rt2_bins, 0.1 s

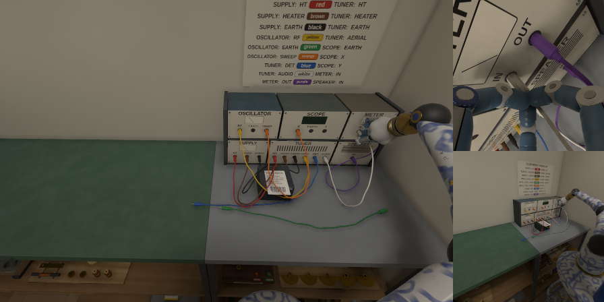R 664 -347 183, 70 2 -71, -71 -3 -70, 0, tips 0 -7 131, 8 3 133, -7 3 134. Base. Head 1 39. Camera 25 153 622, 78 2 -63, 2 -100 0

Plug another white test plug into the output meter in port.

0 128 128 128 128 128 128 230 128 125 129 131 130 129 125 130 129 128 128 128 128 128
